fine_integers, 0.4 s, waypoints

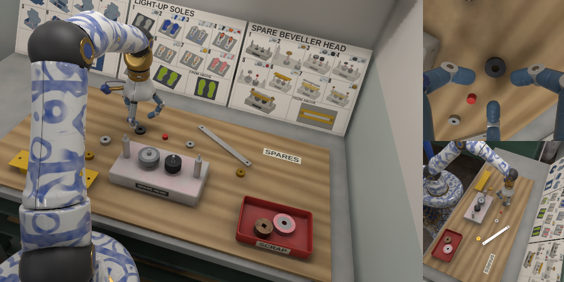R 578 89 66, 0 0 -100, 100 5 0, 46, tips 0 -32 134, 26 15 132, -26 15 133. Base. Camera -146 -237 721, 73 10 -67, 25 -96 13
57795,8851,6558,-21664,-22743,18,4564,0,-3191,13357,2623,1493,13230,-2642,1496,13264,0,0,0

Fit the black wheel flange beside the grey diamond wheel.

57942,9000,4219,-21764,-22643,36,4628,0,-3067,13288,2681,1564,13245,-2726,1535,13270,-1,5,2
